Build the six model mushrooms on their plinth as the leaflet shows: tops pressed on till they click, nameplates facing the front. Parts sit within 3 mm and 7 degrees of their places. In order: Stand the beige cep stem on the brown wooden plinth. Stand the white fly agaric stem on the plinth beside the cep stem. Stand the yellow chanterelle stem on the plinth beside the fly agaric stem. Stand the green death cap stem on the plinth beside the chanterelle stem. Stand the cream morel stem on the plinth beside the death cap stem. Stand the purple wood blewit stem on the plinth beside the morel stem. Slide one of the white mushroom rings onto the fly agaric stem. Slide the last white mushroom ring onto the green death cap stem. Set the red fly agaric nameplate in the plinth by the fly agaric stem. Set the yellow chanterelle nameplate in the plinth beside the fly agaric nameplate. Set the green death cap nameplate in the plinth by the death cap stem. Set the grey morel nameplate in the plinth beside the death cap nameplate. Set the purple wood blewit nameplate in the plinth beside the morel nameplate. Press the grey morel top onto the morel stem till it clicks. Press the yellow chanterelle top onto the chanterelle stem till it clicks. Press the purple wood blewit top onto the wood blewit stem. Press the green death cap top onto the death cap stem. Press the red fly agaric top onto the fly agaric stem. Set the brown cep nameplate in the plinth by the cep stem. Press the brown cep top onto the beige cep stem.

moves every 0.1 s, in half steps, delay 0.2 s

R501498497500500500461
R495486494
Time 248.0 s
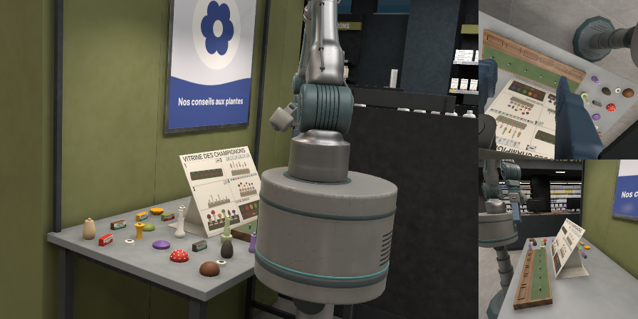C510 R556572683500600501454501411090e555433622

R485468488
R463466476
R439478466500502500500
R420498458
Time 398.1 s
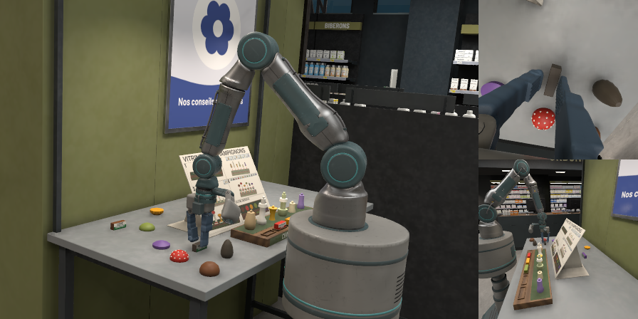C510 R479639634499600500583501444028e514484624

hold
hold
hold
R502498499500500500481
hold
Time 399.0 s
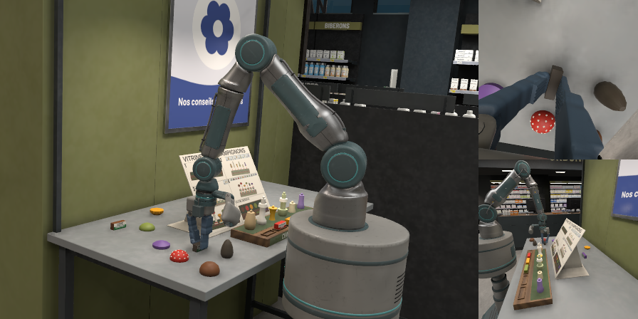C510 R480640634499600500583501444017e513486624

R504474502
R511450505
R528428513
R543420522
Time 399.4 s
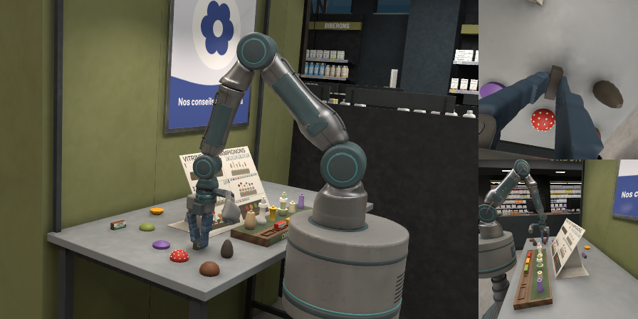C510 R480637634499600500583501444016e514485624

R561428534
R578444544
R586460551
R589472554
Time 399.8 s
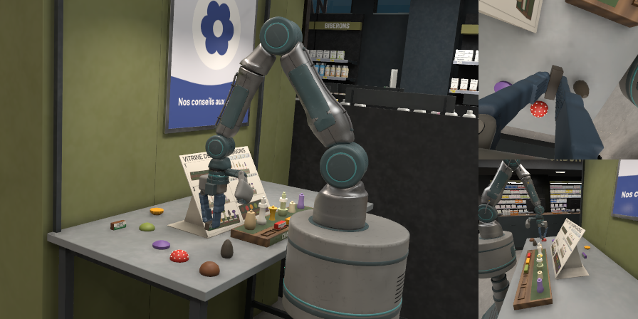C510 R490622639498600500583501444016e529473624

R589484559
R590490560
R590496563
R589498566502502496500
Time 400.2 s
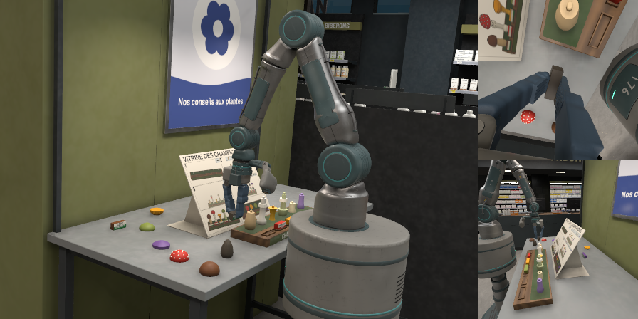C510 R508617652498600499583501444016e544467628

R586500568
R585500568
R584500571501500497500
R581500573
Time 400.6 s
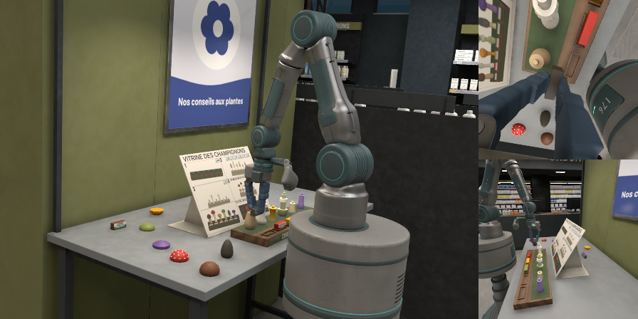C510 R526616666499600499583501444016e553466634

R578500575
R576500576502500496500
R576500579
R574500580
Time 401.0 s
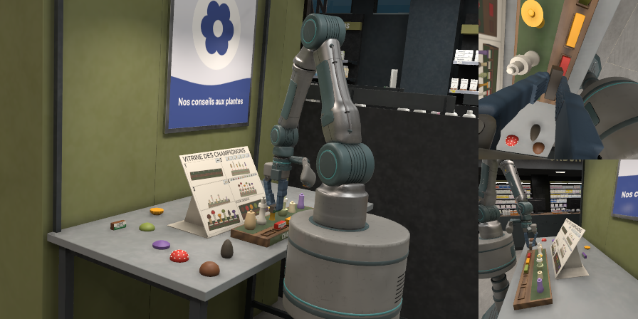C510 R543617681499600499583500444016e561467642

R573500581
R570500581
R568502584
R564502587501500497500
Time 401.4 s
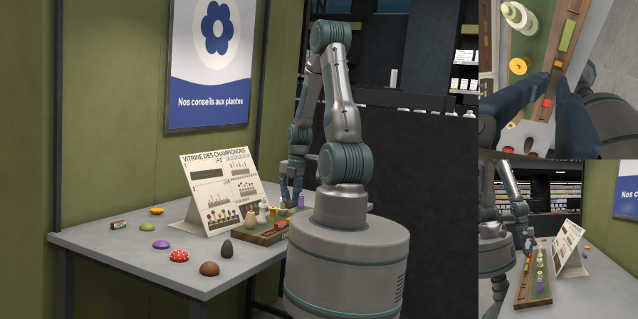C510 R559617699500600499583499444016e569469651

R562508586
R559516586
R551530577
R542540564
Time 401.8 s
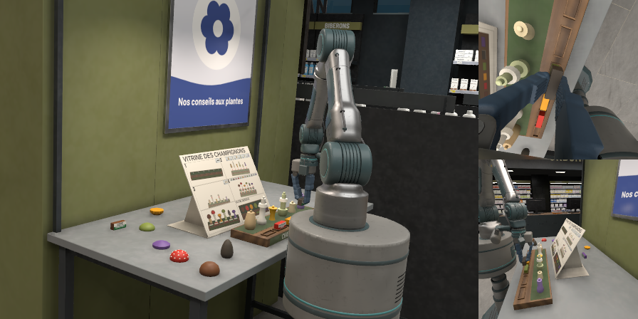C510 R572618717501600498583498444016e575475661

R526544541
R512538521
R503522505
hold
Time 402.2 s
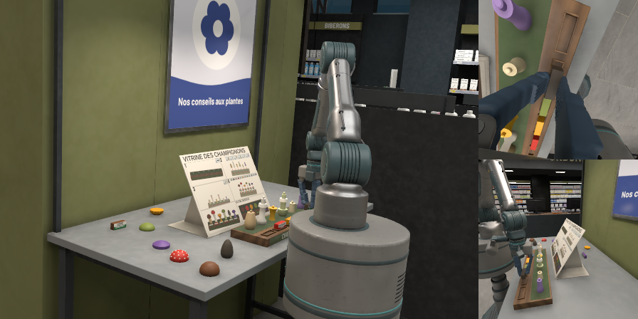C510 R580627729501600498583498444016e579483673

hold
R502498499
R502500499499500498500
R500502497495500493500
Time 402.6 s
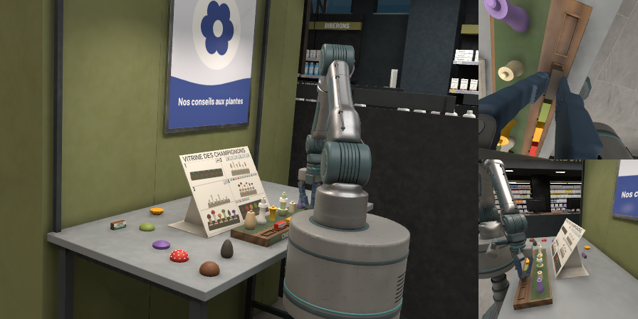C510 R580629729501600499583498444016e580485675

R499506496495500489500
R499508496496500491500
R502510496
R503510498
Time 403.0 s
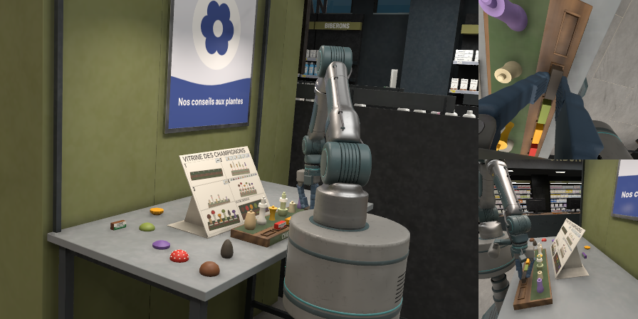C510 R580630729507600496582492444016e578487676

R503508498
R502508499
hold
R500498497
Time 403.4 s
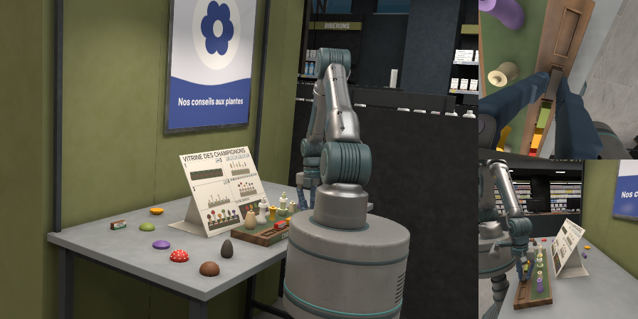C510 R580633729507600496582492444016e577488678

hold
hold
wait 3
R502498499500500500510
hold
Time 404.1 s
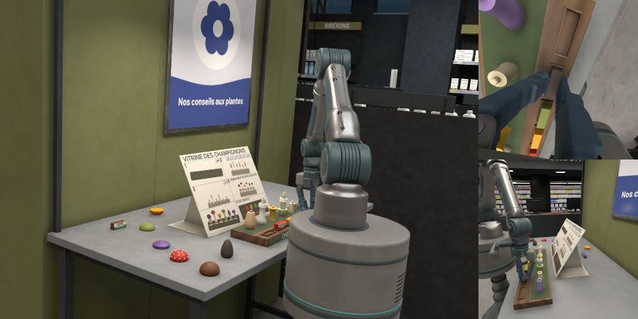C510 R580633729507600496582492444016e577488678

hold
hold
hold
hold
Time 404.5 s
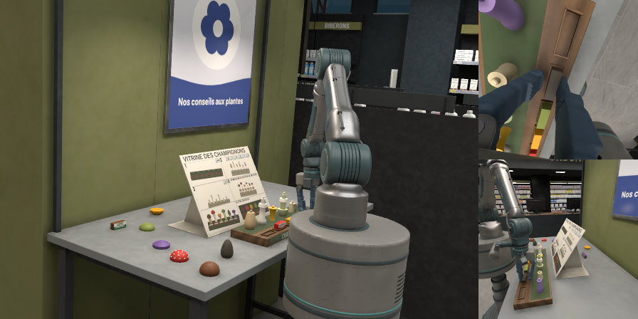C510 R580633729507600495582491444027e577489678

hold
hold
R499496496
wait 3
R502484496502500499519
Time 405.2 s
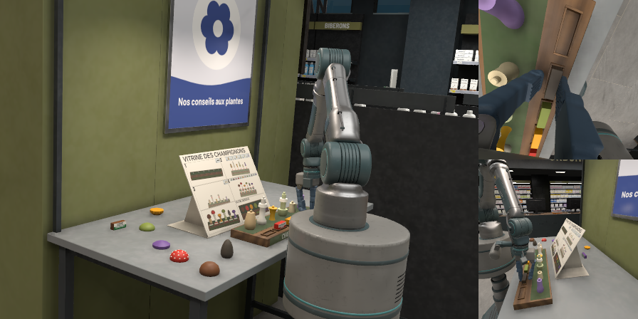C510 R580632728507600496582491444027e577488678

R504470495
R504464495
R500462497
R484444499500506500500
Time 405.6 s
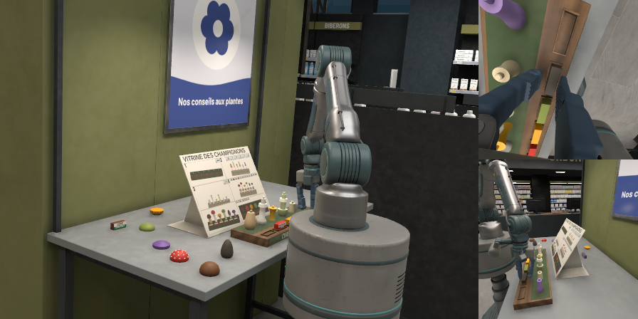C510 R580629728508600496582491444038e577486676

R464426502500512500500
R440420504499520498500
R424426506500526497500
R415432507500528497500
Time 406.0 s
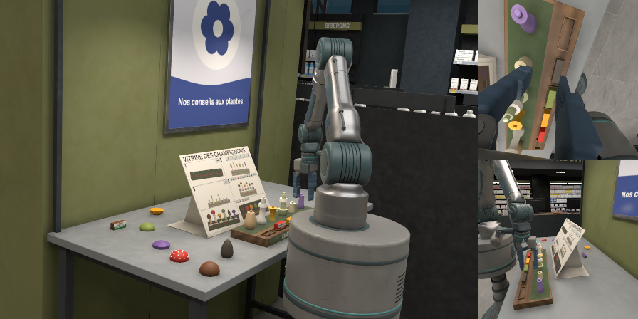C510 R575616729508600496579491439046e576481669

R411434508500530497500
R410434509500530497500
R408436507500530497500
R408436507501530498500
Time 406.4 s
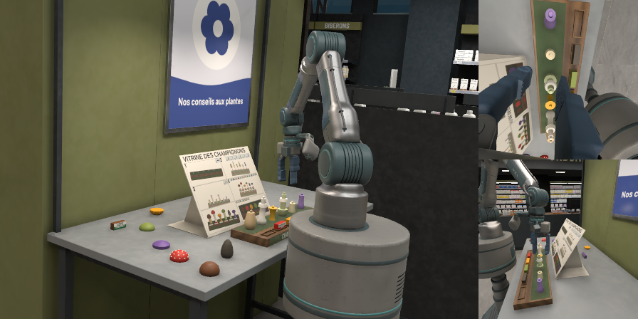C510 R559604730510599495566490425046e568477663

R409436508501530498500
R410436507501530498500
R411436507501530498500
R409436507501530498500
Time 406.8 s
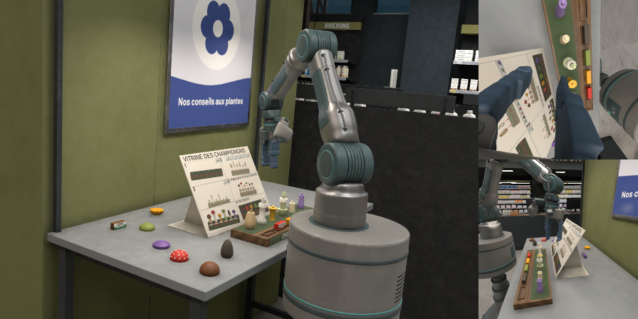C510 R537589733511599493544489411046e560476660

R409436508501530498500
R409440509501530496500
R408444510501530496500
R405458514501528496500
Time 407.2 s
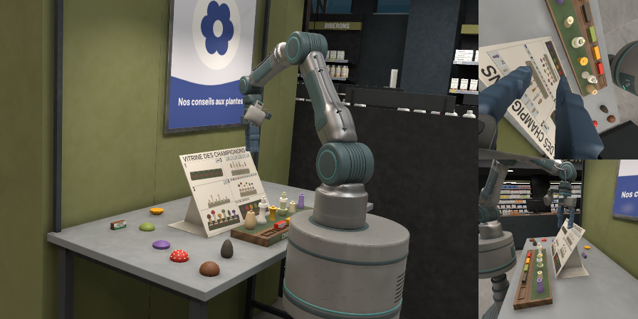C510 R519577735511599491526489404046e552479660

R404474522500526496500
R403498530500526496500
R402516535502524496500
R410530530502524496500
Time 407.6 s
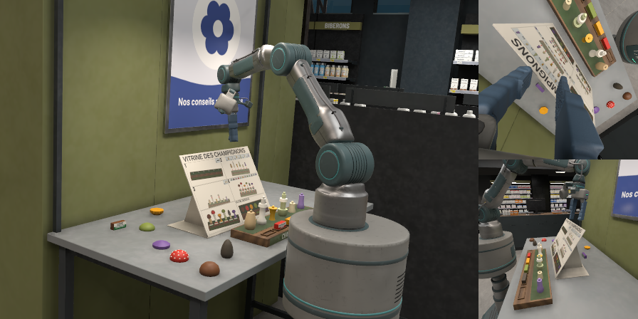C510 R499568738513599489504488401046e541488666

R419540519502526496500
R433560496501530496500
R444580477503532495500
R450590466505534495500
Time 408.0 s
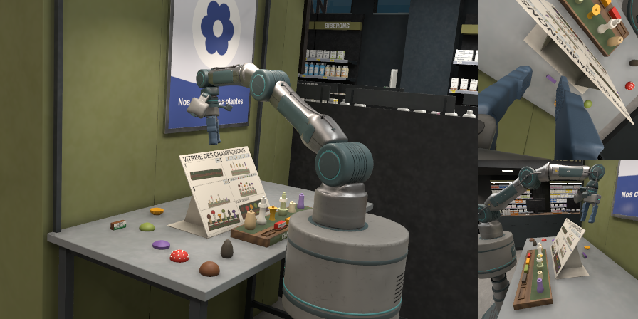C510 R479573744515598487485489402046e527509676

R452592463504536494500
R454594465504536494500
R458596467504532494500
R468598474503524496500
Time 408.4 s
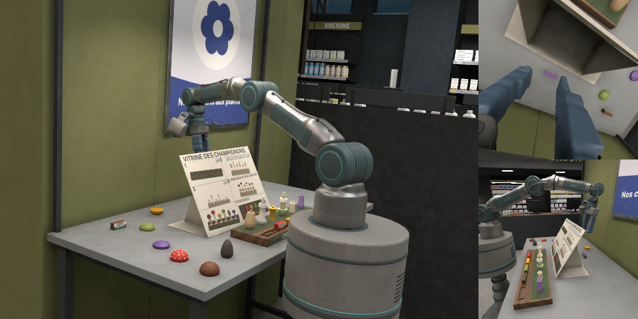C510 R466594738516598484457493410046e519519676

R482602483502514499500
R493600490503506501500
R498592494501502502500
R500570497
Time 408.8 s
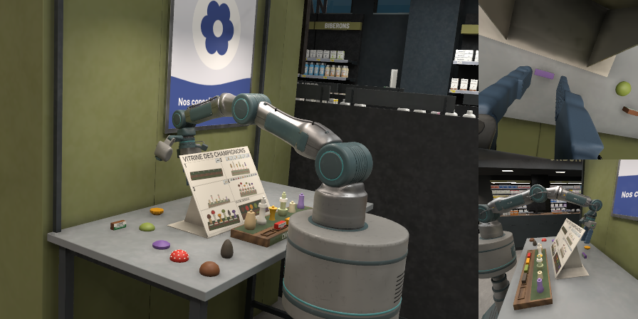C510 R460616734517597483443496418046e514530676

R503550498
R503524498
R502506496
hold
